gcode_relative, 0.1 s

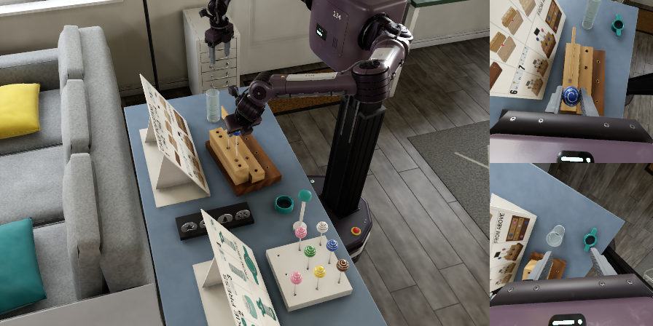R 407 -288 273, 0 0 -100, -93 -36 0, 70. L 539 87 237, -3 -49 -87, -100 5 0, 30. Base. Camera 1082 1094 1257, -35 -61 -71, -87 49 2

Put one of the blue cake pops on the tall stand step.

T2 G91 G1 X-0.2 Y0.7 Z-2.4 A-0.3 B0.2 C0.0 S29.1
